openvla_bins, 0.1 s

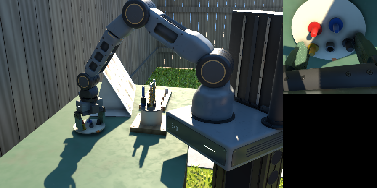R -211 120 1227, -1 94 34, 77 -21 60, 94. Base. Camera 561, 0 -94 -34

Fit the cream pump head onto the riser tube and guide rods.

128 128 128 128 127 127 146 128 128 128
